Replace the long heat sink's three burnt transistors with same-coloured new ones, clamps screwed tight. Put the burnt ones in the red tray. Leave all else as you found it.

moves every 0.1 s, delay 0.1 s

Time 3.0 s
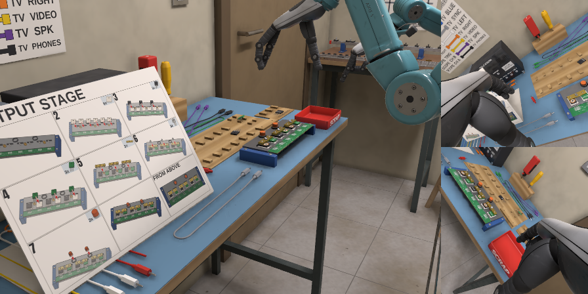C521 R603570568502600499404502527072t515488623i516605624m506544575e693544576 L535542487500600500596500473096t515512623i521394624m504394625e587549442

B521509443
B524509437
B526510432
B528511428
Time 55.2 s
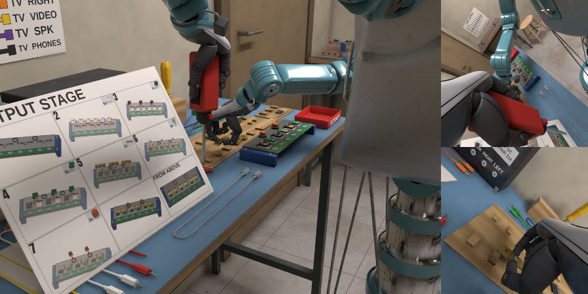C521 R499604522494600506416492553003t518534606i519558608m507545563e591557535 L493547453485598509449500414034t506485623i525439625m507433626e507488363

R501512501t500502499i500497498e499499503
R501505500t501500500i500499500e500499501
Rt500499500i500501500e500499500
Rt500498500i500502500
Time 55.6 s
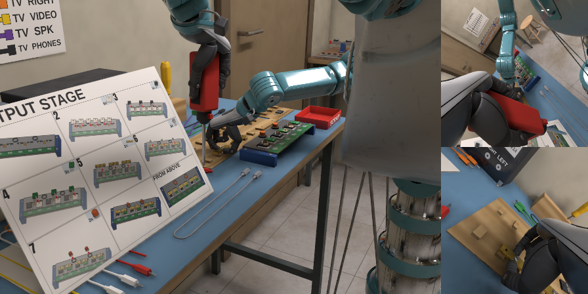C521 R499609522494600506416492553003t518533606i518559608m507545563e590556536 L493547453485598509449500414034t506485623i525439625m507433626e507488363

Rt499497499i500502499
R500500500500501500500t500497500i500502500
Rt499496500i499505500m500499504
R500500500500500500500t499498501m500498507
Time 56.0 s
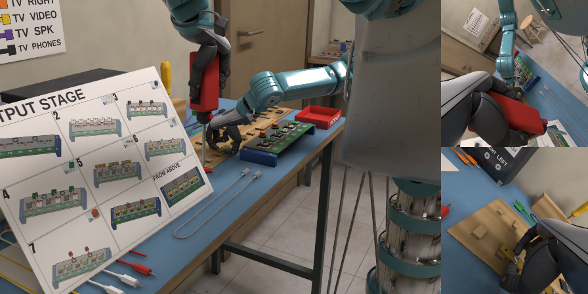C521 R499609522494600506416492554008t518530606i518561608m507545563e590556536 L493547453485599509449500414034t506485623i525439625m507433626e507488363

R500500500t500499500m500498507
Rm500500506
Rm500501504
Rm500501503
